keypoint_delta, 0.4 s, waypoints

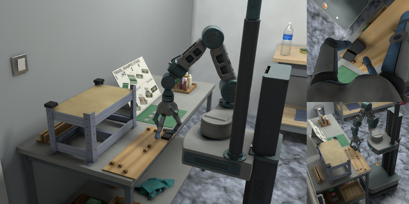R 79 733 1438, 0 100 0, -91 0 42, 54, tips 0 -36 158, 124 0 138, 0 37 157, -124 0 138. Base. Camera 791, 1 38 93, 100 -1 0

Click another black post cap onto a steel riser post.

R500531499504501499496500502t500499499i499500501m500501500r500500501 B500500500
